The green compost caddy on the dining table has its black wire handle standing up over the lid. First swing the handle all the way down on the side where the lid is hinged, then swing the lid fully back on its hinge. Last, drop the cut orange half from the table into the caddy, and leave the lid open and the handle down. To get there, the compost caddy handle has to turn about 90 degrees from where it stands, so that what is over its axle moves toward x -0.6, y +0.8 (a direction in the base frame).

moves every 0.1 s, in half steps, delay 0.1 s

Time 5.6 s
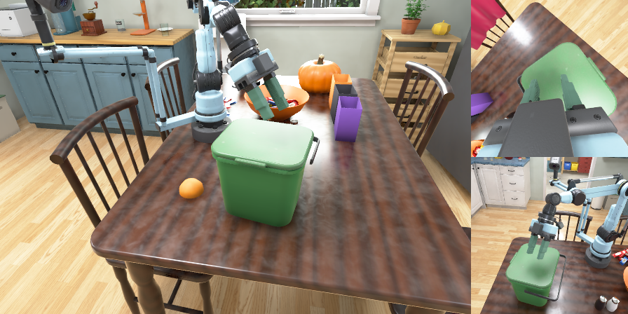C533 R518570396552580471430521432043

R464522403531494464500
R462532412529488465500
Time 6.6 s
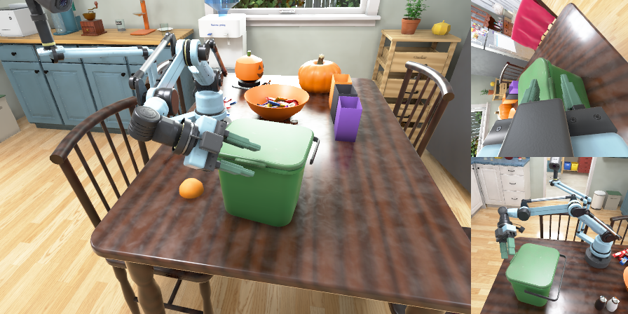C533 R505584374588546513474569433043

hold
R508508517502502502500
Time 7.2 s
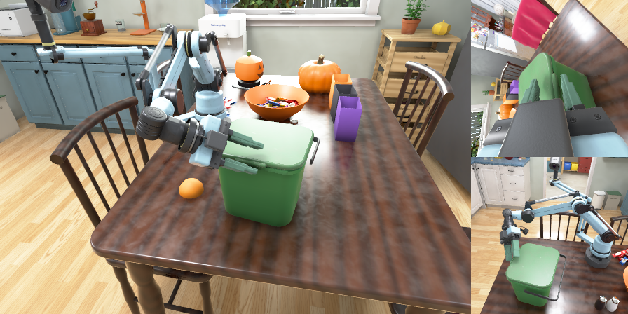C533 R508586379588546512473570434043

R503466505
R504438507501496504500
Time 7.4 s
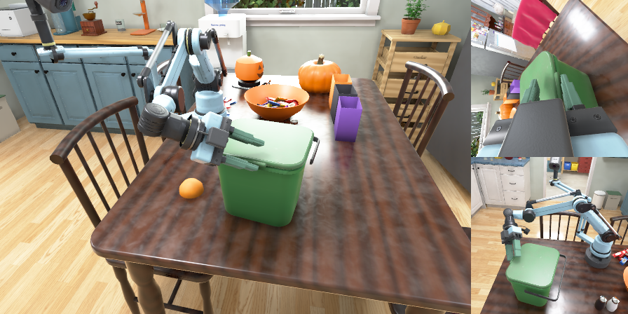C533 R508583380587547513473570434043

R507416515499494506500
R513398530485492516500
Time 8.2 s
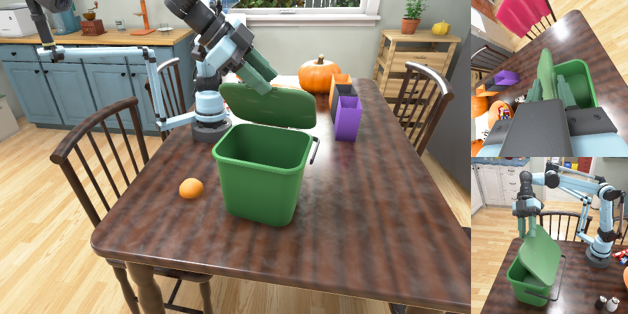C533 R516548400567574494463526411026

R541452603454498531500
R542468605456498530500
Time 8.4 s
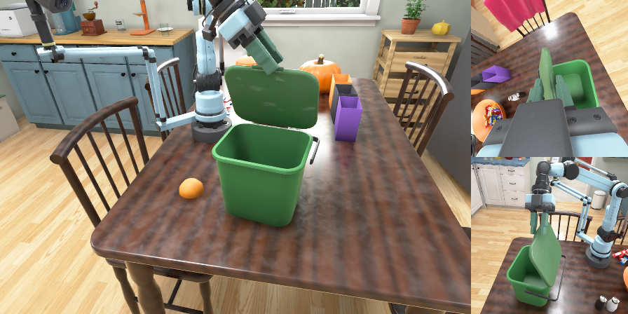C533 R520543410559579483462508408026

R542480605459500529500
R538494596472500523500
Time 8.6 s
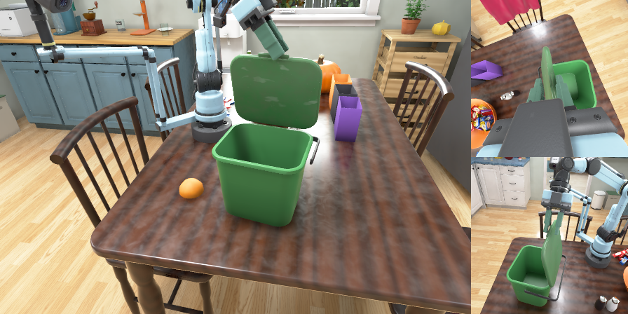C533 R524541420551581471463491408026

R536502586487502515497
R528508572498502509500
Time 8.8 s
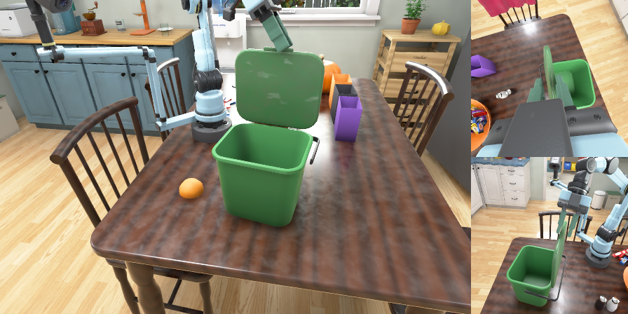C533 R527541429546582466463483409026

R523510556
R514508534502500502500
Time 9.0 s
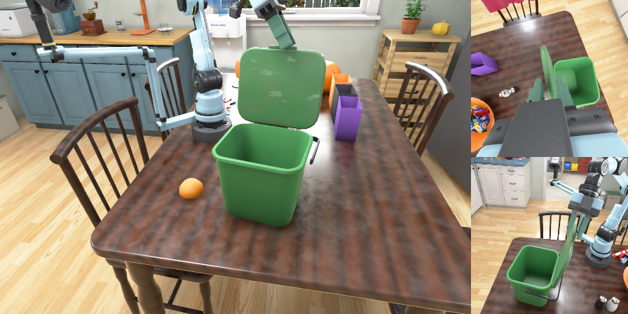C533 R530542435544583465463482409023

hold
hold
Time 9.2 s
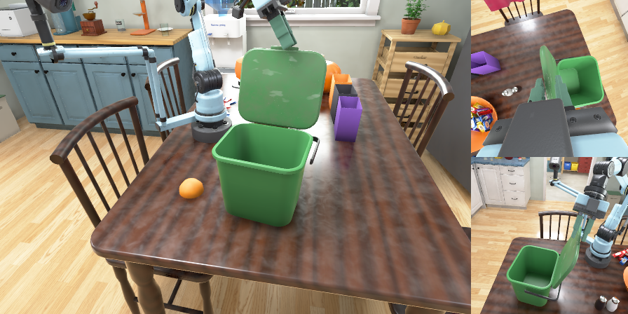C533 R530542436544583466463483409023

hold
hold
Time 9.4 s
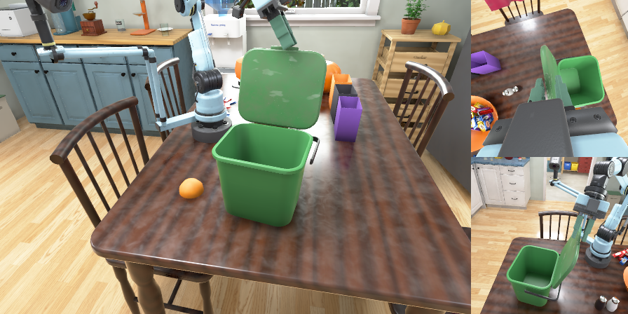C533 R530542436544583466463483409023

hold
R499480506500500502505
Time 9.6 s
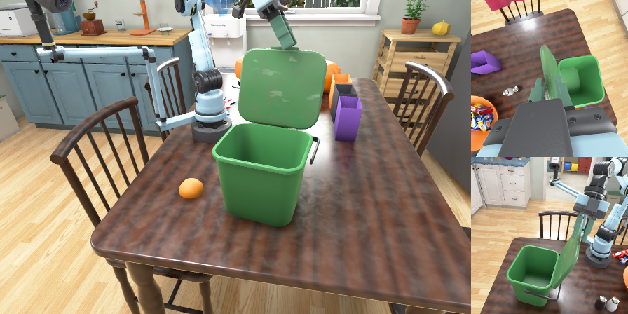C533 R530542436544583466463483409023

R492460508498500502522
R465450498495508505500
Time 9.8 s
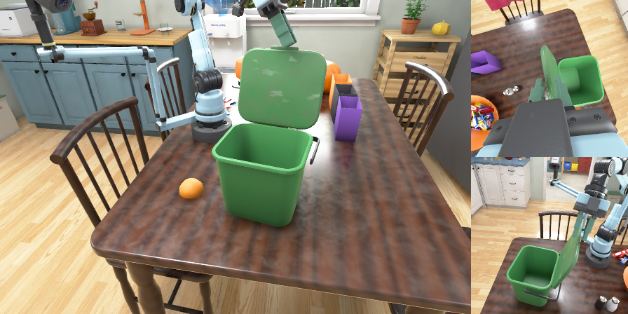C533 R530539437544583466463483409023

R432458478490520508535
R404484466490534508500
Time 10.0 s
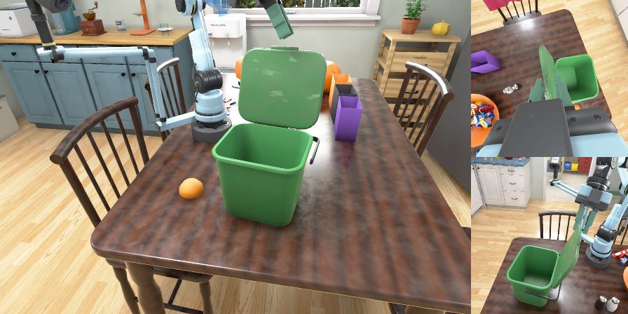C533 R524535436540583462459479411023

R387510462493542506540
R383538462495544503540
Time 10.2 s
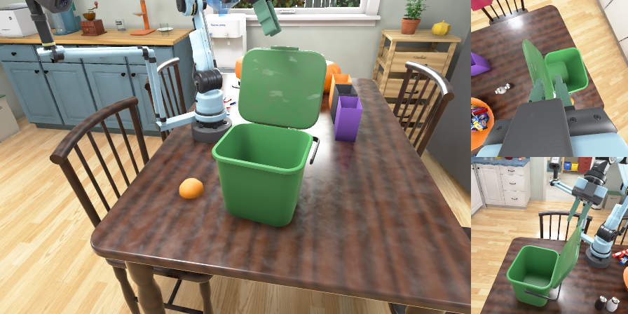C533 R514535432532583455448476418033

R386560468497544503540
R394582474496542501531
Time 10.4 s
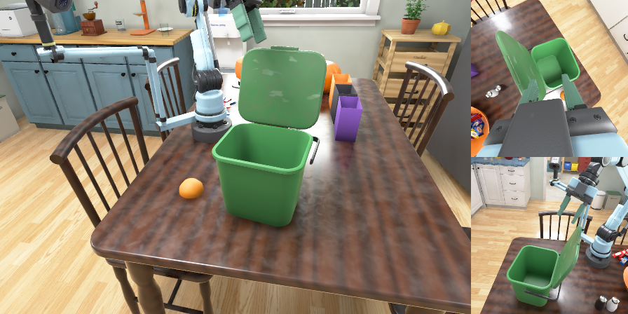C533 R503540429525582449437474427062

R403596480498540498525
R413606485498536498500
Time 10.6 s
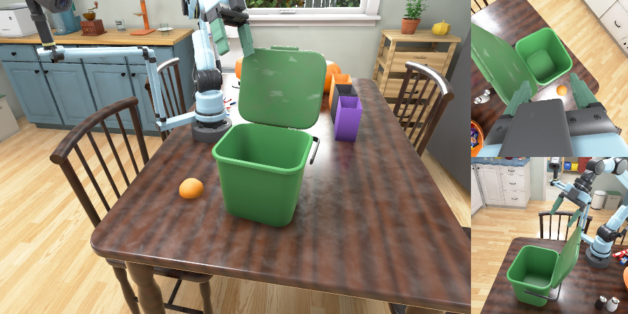C533 R494549426519582446428474436087

R419614485499536496507
R428616487501534496500
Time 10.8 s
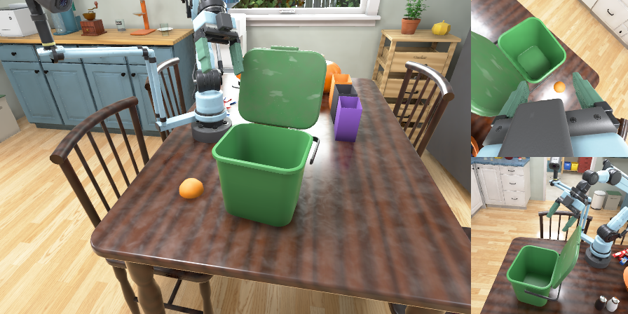C533 R486559425513581443420475445094

R432620488503534493500
R438620489504532491500
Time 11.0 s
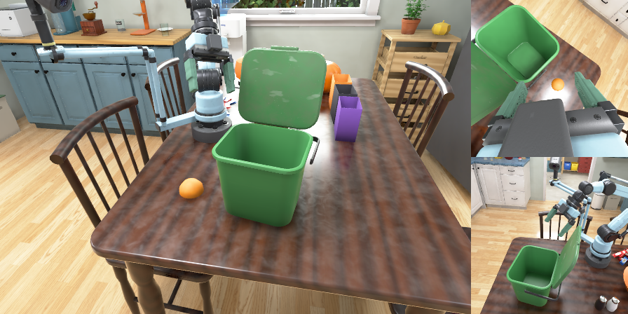C533 R479571424509581442414477454094

R442624488504530489500
R446624485505530487500
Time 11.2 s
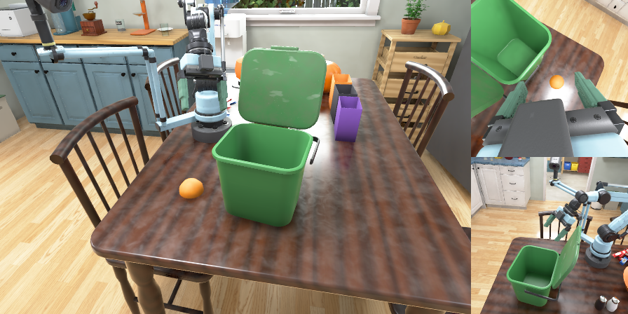C533 R474583422506582443409481463094

R449622483507528486500
R454614479511526485500
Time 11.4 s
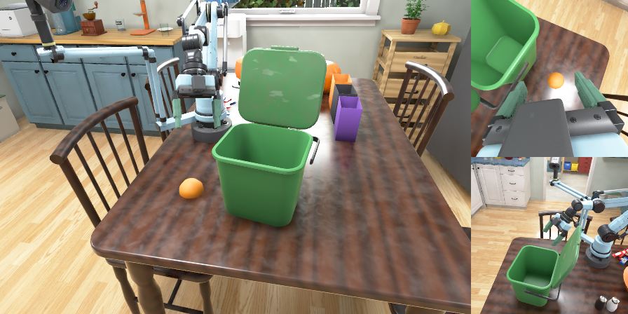C533 R469594421505582444405486471094

R460610476511524485500
R471596478511520485500
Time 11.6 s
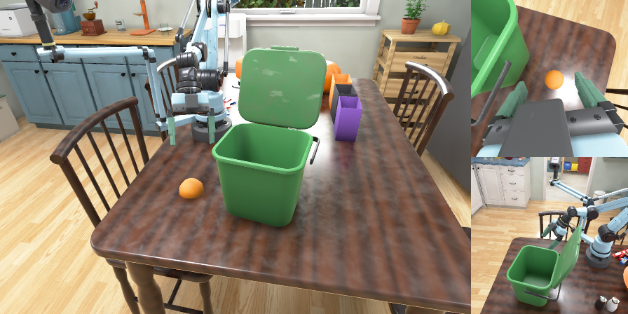C533 R465605418505584446403492479094

R482584482511516485500
R489558488510510490500
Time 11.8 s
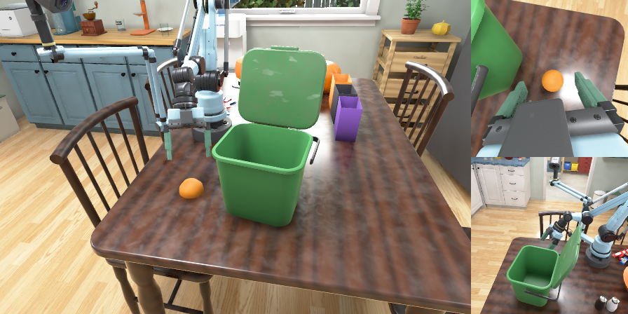C533 R463614416506586449401498484094

R497528495
hold
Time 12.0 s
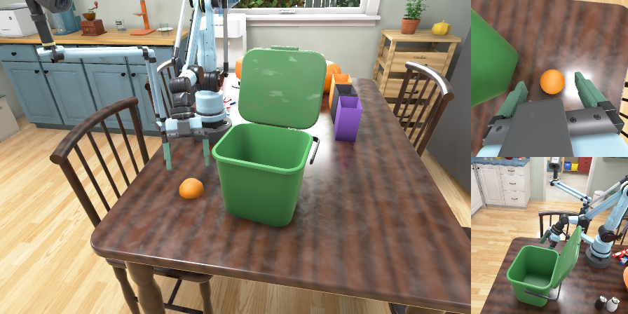C533 R462617415507587451401500486094

hold
R500506500
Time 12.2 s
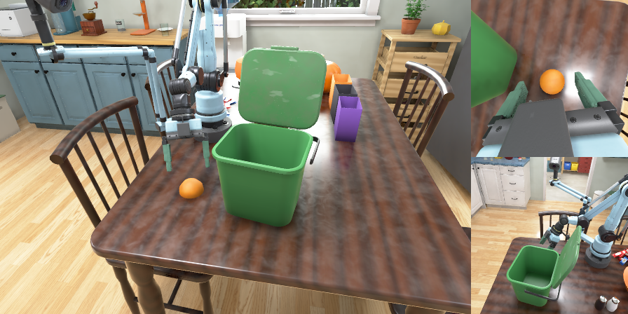C533 R462617416507587451401500486094

R501536494
R499568488
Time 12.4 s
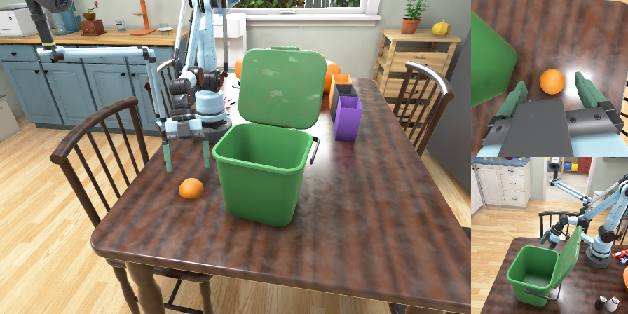C533 R462619415507587451401500486094

R501578485
R502568489500500500492
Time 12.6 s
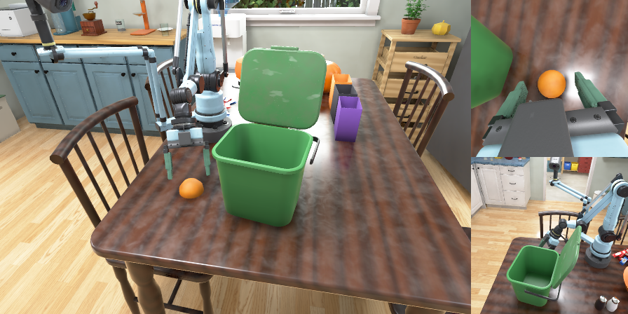C533 R462627414507587451401500486094

R501546494
R502528498
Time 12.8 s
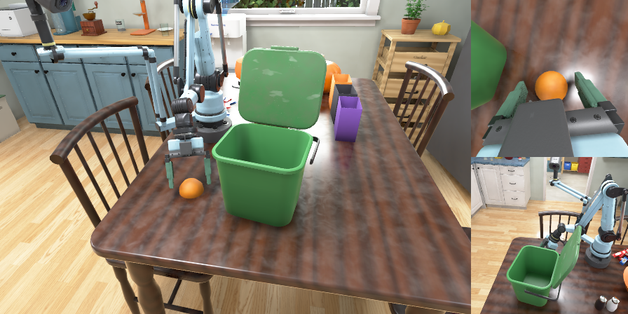C533 R462633413507587450401500486094

hold
R500504500
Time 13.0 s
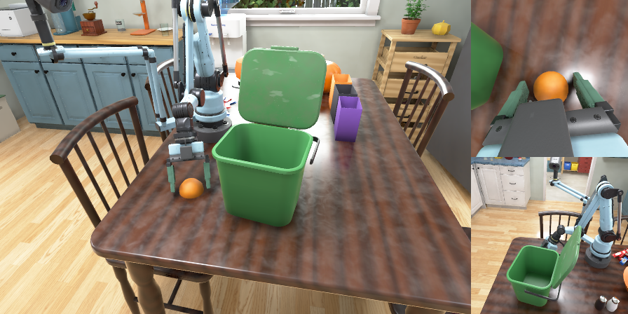C533 R462634413507587451401500486086

hold
R500500498500500500474
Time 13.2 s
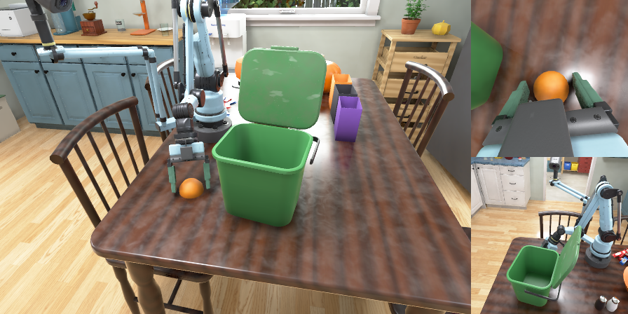C533 R462634413507587451401500486086

hold
hold
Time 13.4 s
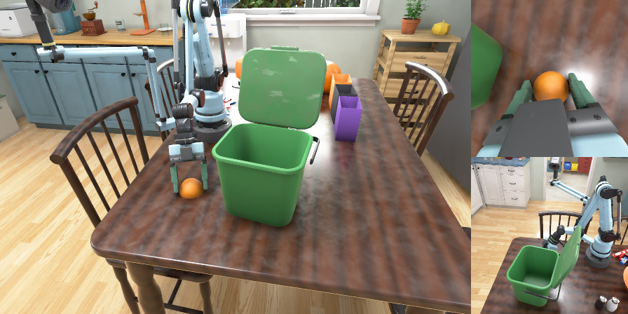C533 R462634413507587451401500486068

hold
hold
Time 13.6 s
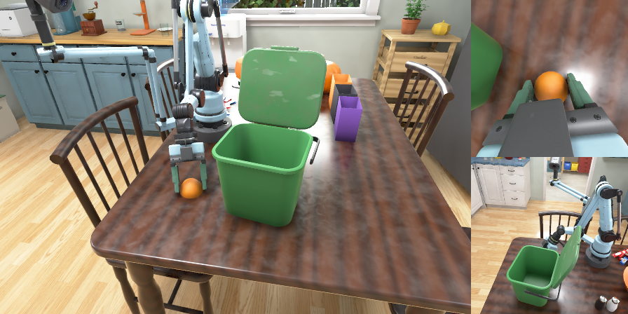C533 R462634413507587451401500486066

hold
R500478502
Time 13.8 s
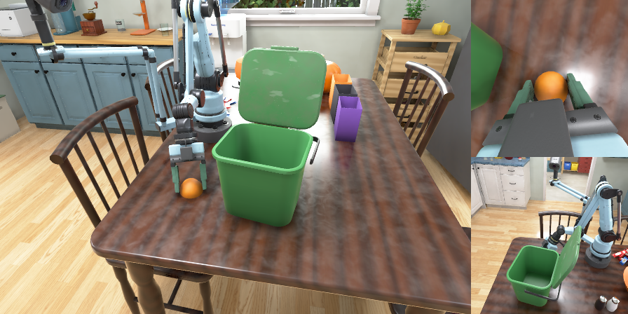C533 R462634413507587451401500486066

R500454502498500500500
R503428505495494505500
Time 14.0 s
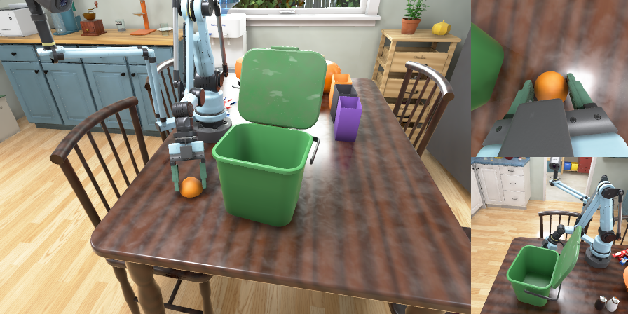C533 R462630413507587451401500486066

R508410507490486508500
R514398507490478510500
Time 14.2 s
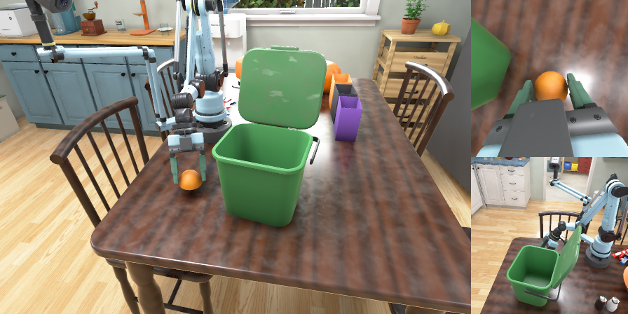C533 R463622414506586449402497482066

R518394508492478512500
R526388505493474514500
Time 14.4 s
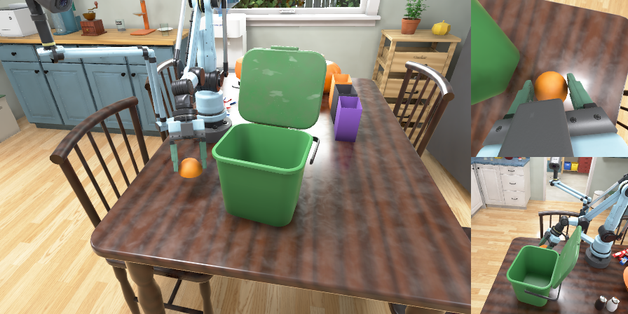C533 R465612414507585447403493475066

R535384502493470516500
R547382498495464515500
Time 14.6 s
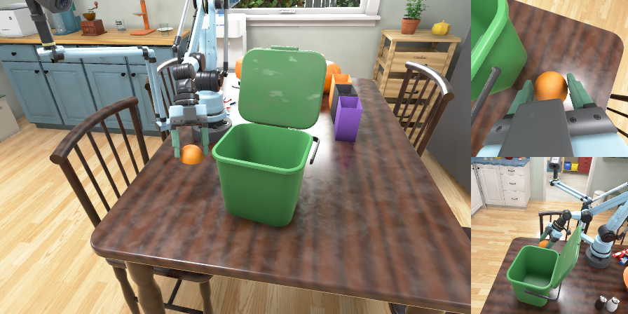C533 R468601415508584446407487467066

R557388489498460519500
R567406481498454519500
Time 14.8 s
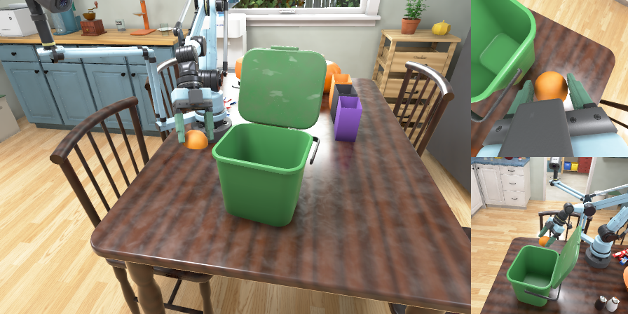C533 R473590414510584447413482455066

R581424470500448518500
R592448463503446516500
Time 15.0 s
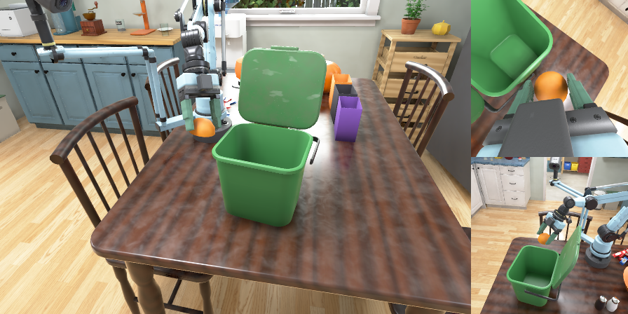C533 R480582412513585449422476442066

R603474457507446513500
R607504458510448506500
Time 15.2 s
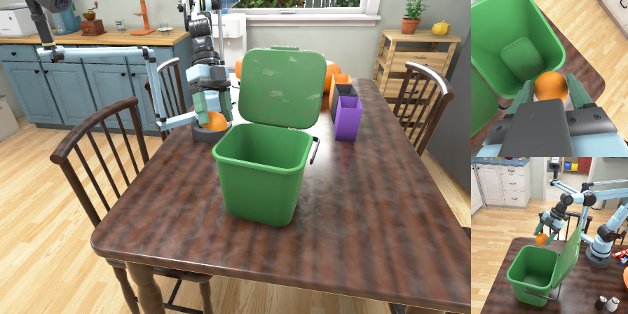C533 R489579408517587453435474428066

R610530459515450501500
R601556467521456493500
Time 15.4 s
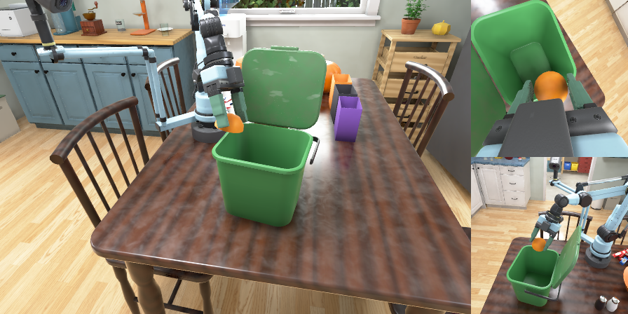C533 R500581404523589460448477418066

R591578476526462486500
R568586485527470484500
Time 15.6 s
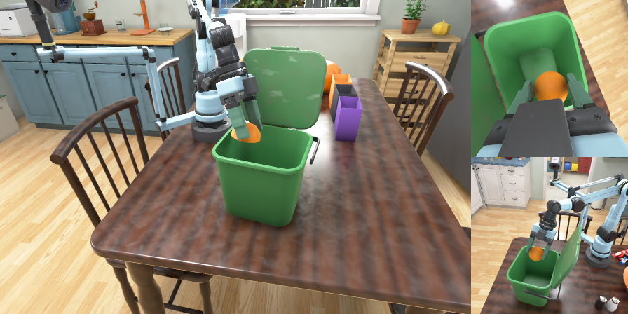C533 R509588402531591472459486410066

R545582492525478484500
R522558499518486490500
